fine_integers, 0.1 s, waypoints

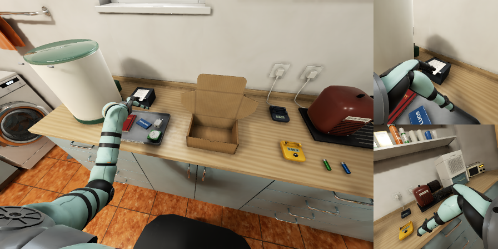R 246 -529 207, 81 51 -30, 57 -80 18, 81, tips 13 -10 103, 18 89 104, 3 90 105. L 610 382 121, 68 -45 -58, -58 -81 -5, 81, tips 13 10 103, 18 -89 104, 3 -90 105. Base. Head 13 43. Camera 107 18 569, 66 16 -74, 22 -97 -2
24632,-52922,20662,-22039,-8708,-17071,8060,1259,-1033,10330,1784,8897,10429,338,8961,10529,60998,38191,12060,24621,-8314,12909,8060,1276,1035,10331,1779,-8906,10425,345,-8956,10524,0,0,0,2246,7582

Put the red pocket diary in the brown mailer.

24604,-52872,20696,-22033,-8719,-17080,8060,1258,-1031,10331,1785,8896,10429,337,8961,10529,60802,39595,11487,26431,-5651,11773,8060,1271,1029,10332,1783,-8903,10426,341,-8953,10525,5,-15,-2,2202,7564
